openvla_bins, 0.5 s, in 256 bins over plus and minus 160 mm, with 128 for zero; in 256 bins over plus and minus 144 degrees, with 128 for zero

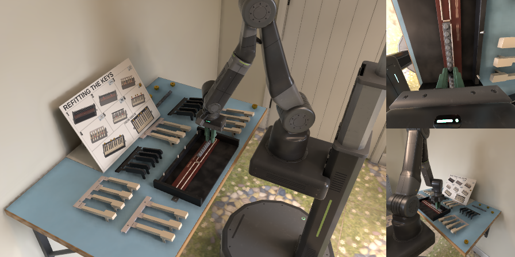R 69 42 1455, 0 78 63, -89 -29 35, 13. Base. Camera 1004, 1 -78 -63

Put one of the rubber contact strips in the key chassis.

127 136 134 127 128 129 0 128 128 128
